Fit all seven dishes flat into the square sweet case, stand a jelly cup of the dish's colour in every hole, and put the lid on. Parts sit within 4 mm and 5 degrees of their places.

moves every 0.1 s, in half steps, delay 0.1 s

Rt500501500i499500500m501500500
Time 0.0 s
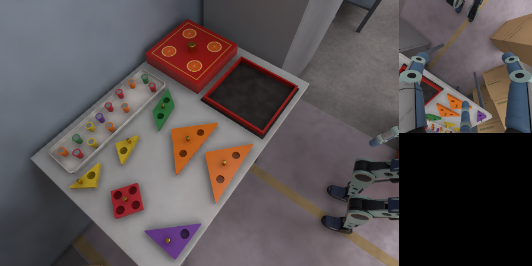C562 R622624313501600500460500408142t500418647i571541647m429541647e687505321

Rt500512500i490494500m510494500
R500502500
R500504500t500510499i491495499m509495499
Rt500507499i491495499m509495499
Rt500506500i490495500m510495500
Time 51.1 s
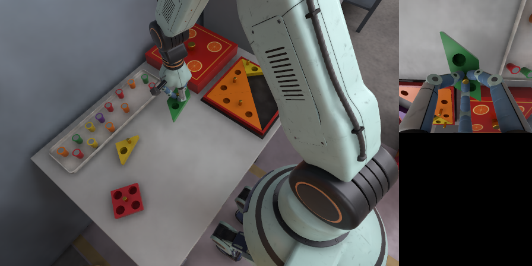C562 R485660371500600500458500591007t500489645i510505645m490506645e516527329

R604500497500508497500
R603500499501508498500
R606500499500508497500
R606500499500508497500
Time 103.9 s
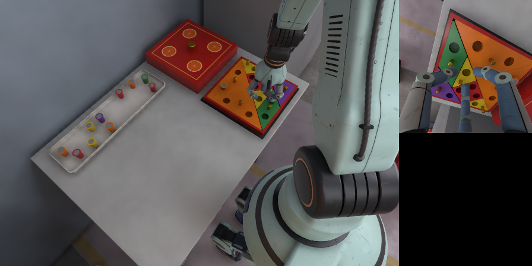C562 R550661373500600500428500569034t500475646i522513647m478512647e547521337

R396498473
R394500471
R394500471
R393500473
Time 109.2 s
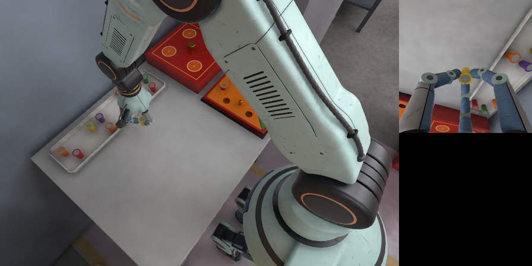C562 R457662350499600499427500569019t500482645i516509646m486508645e501531319

R603500532
R603500532
R603500532
R603500532
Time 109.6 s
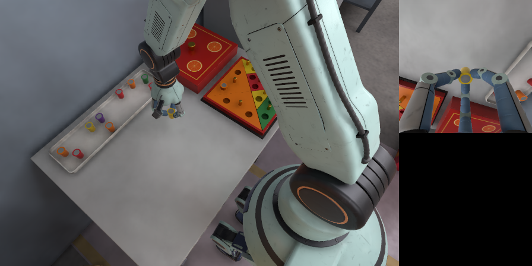C562 R480662357499600499427500569019t500482645i516509646m486508645e511526323

R602500533
R605502533
R603500532
R603500532
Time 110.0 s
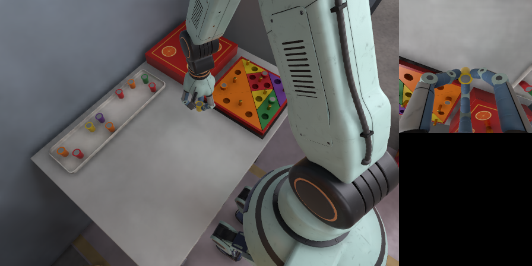C562 R502662364499600499428500569019t500482645i516509646m486508645e521523328

R603500532
R603500532
R603502532
R603502532
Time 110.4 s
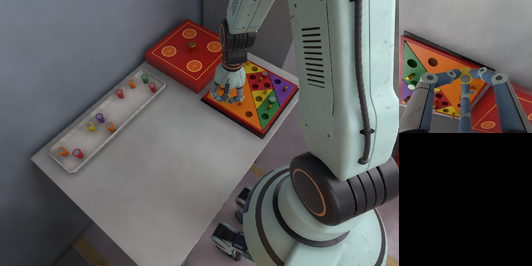C562 R525662371499600499428500569019t500482645i516509646m486508645e532521332

R603504532
R601514532i489494494m510496495
R589524528
R560530520
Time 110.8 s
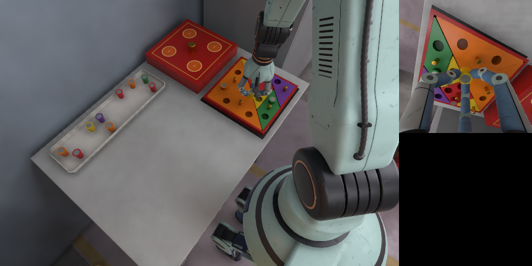C562 R547664378499600499428500569019t500482645i516509645m486508645e543522338

R532528511
R512518504
hold
hold
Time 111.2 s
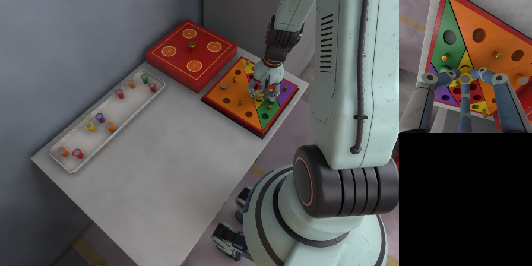C562 R553668380499600499428500569019t500482645i516509645m486508645e548527344

hold
hold
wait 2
R499506502
R500512503
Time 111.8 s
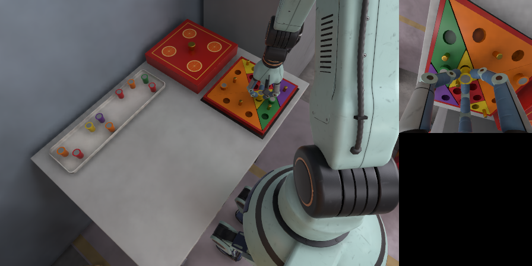C562 R553669380500600499428500569019t500482645i516509645m486508645e548527344

R500516503
R502518501
R500518500
R500516500
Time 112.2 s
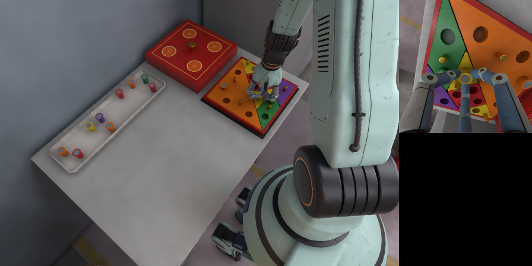C562 R553672380500600499428500569019t500482645i516509645m486508645e548529346

R500512500
hold
Ri490494495m510497496
hold
hold
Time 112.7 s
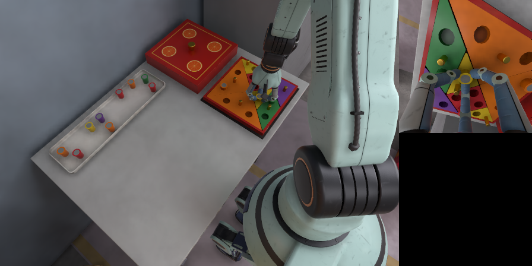C562 R553674380500600499428500569019t500482645i516509645m486508645e548531348

R500500500t500504499i495497498m505498498
R500498500t500499500i499500500m500499500
Rt500498500i502501500m498501500
R500498500t500496500i503502500m497502500
R500496500t500496500i504502500m497502500
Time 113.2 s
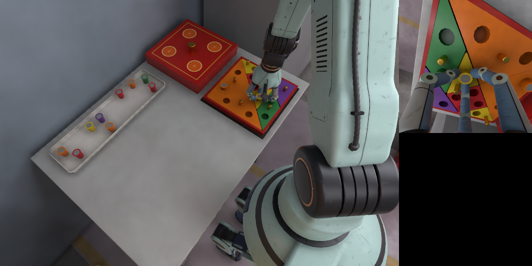C562 R553674380500600499428500569022t500480646i517510646m484508646e548530348

R500492500m496502500
R500480500t500498500m496503500
R494468498t500498500i502501500m496502500
R468454489t500498501i502501501m497502501
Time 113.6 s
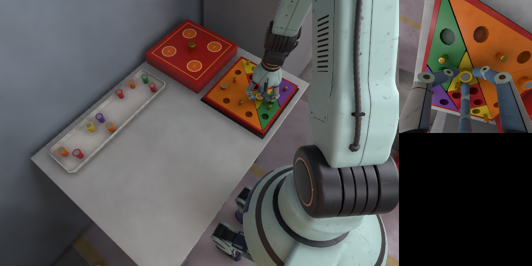C562 R553671380500600499428500569031t500476646i521512646m481511646e548529346

R435450480t500499500i500501500m500500501
R411462472t500503499i495498498m505497498
R401480469t500500501i499500500m501500500
R398494467499498502500t500503500i497498499m503498499
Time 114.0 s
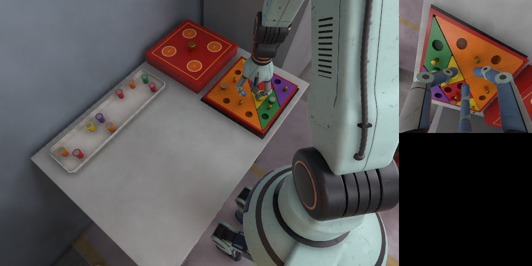C562 R541662376500600500428500569032t500475646i521512646m479512646e541522337

R397498468t500499501i502501501m497502501
R395500467500498503500i502501501
R393500466499498504500
R395500467499498504500
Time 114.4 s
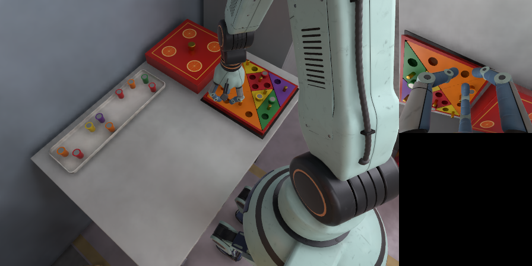C562 R519661369500600500427500568032t500476647i520512646m479512646e530521331

R395502467
R395502467500498503500
R395500467
R395500467500498503500
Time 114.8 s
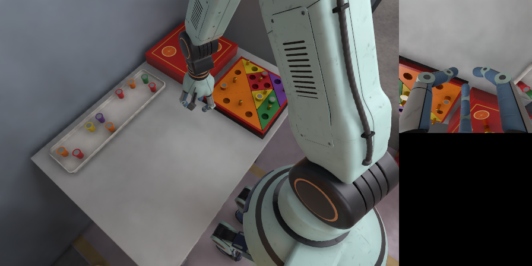C562 R496661362499600500426499567034t500475647i521512646m478513646e520522326

R397500468499498504500
R395500467
R396500465499498502500
R397500468500496503500
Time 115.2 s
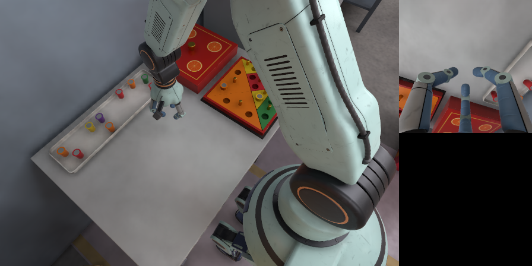C562 R473661355498600500425498566034t500475647i521512646m478513646e510526322

R397500468
R398500467
R398500467500498503500
R398500467
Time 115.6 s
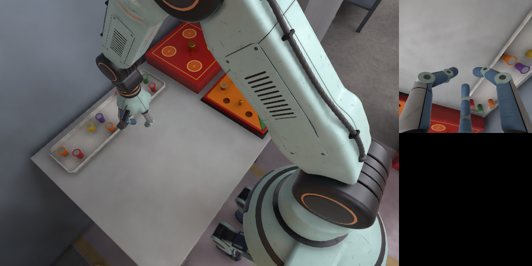C562 R451661348497600501424498565034t500475647i521512646m478513646e500532318

R397500468500498503500
R397500468
R398500467499498504500
R396500465
